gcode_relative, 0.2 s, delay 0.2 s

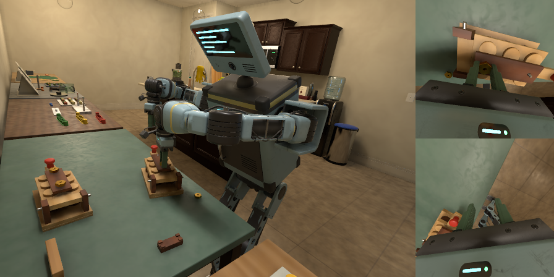R 271 -458 172, 0 0 -100, -82 -58 0, 45. L 396 -119 109, 0 0 -100, -30 -96 0, 25. Base. Camera 831 620 512, -64 -71 -31, -76 64 10

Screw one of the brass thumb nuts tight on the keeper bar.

T2 G91 G1 X0.0 Y0.0 Z0.0 A0.0 B0.0 C-23.1 S0.1
